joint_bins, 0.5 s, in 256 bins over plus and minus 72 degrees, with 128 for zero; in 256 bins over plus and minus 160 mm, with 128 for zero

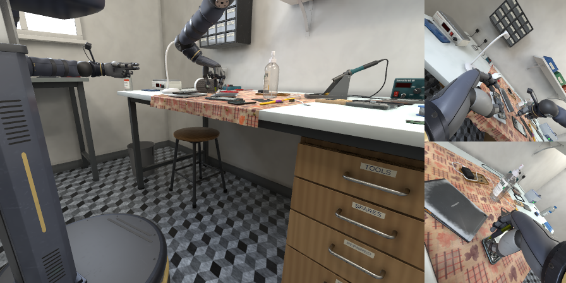R joints 73 19 -103 81 41 -99 131, 584 -161 817, 8 -13 -99, 49 -86 16, 23, tips 15 28 124, 24 66 125, 6 65 125, -10 40 66, -22 39 59. L joints -17 27 7 103 120 -36 -3, 470 230 905, 29 -96 0, -96 -29 0, 35, tips 15 -22 124, 24 -72 125, 6 -72 125, -10 -40 66, -22 -39 59. Torso joints 703. Base. Camera -283 -670 856, 82 49 -29, 52 -86 0

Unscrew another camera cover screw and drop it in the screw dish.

128 128 128 128 128 128 128 15 128 134 128 128 120 128 128 121 128 128 128 128 128 128 128 128 128 128 128 128 128 128 92 128 128 128 128 128 128 128 128 128 128 128 128 128 128 128 128 128 128 128
